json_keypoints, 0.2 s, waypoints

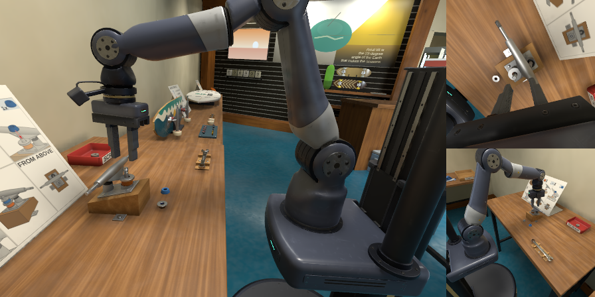R 546 46 131, 0 0 -100, 97 -22 0, 36. Base. Camera 319 515 323, -1 -95 -33, -100 -2 7
{"arm": {"points": [545.7, 45.5, 250.6, 518.7, 51.9, 130.5, 573.2, 39.4, 130.7]}, "base": [0.0, 0.0, 0.000]}

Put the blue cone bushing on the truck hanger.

{"arm": {"points": [511.4, 21.1, 251.1, 487.5, 35.2, 131.0, 535.7, 6.9, 131.1]}, "base": [0.1, -0.2, 0.000]}
